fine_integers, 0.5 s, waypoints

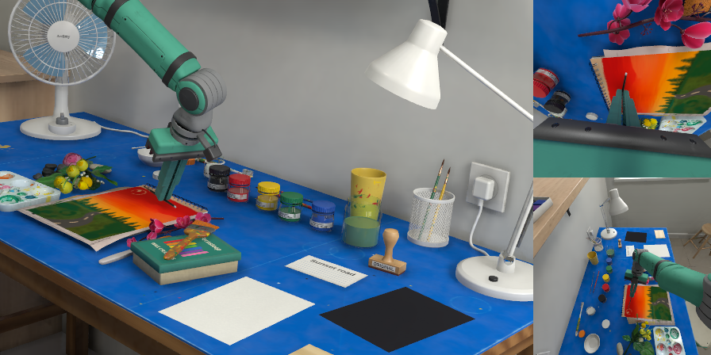R 412 -515 40, 43 25 -87, -52 86 -1, 4. Camera -1319 -635 602, 96 -5 -29, -3 -100 8
41157,-51498,3956,-7059,25359,1804,379

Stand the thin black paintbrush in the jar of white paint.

44986,-54091,11550,-9117,27034,647,0
